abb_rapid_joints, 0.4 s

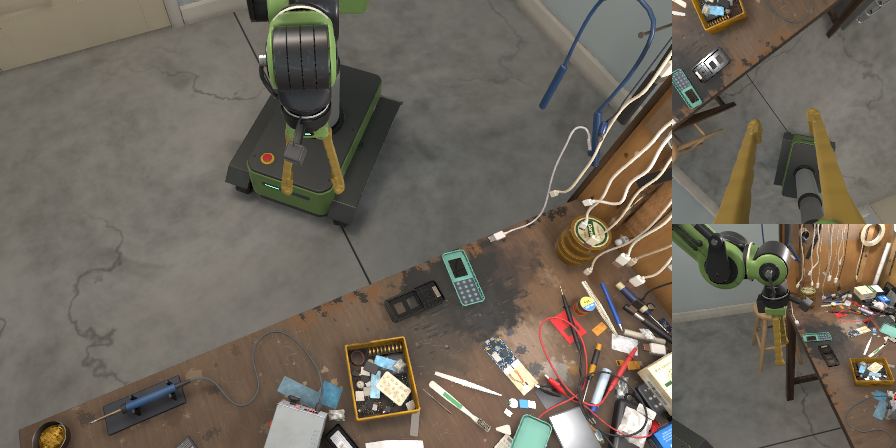R joints -24 32 134 0 85 2, 699 298 180, 6 4 -100, 39 -92 -2, 70. Torso joints 274. Camera 1107 495 866, -45 -17 -88, -36 93 1
MoveAbsJ [-24.4,32.0,134.1,0.4,84.8,1.6], vmax, fine, tool0;
g_MoveTo 69.5;
Set_torso [274.3];

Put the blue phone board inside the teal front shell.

MoveAbsJ [-29.8,38.0,131.0,0.8,82.6,-1.1], vmax, fine, tool0;
g_MoveTo 58.1;
